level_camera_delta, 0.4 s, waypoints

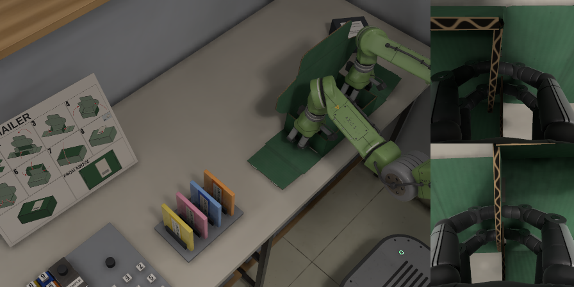R 454 1227 1109, 0 100 0, -73 0 -69, 0, tips 18 -10 131, 18 5 131, -18 8 131, -18 -7 131. L 271 1229 939, -9 99 11, -74 1 -67, 0, tips 17 -2 133, 18 -15 134, -18 -6 134, -18 7 135. Base. Camera 1237, 0 80 60, 100 0 0

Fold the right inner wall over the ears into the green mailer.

R499501501500500500501t500519484i500473475m500470474r500529474 L502516495499500500500t500494497i500508499m500507497r500492497
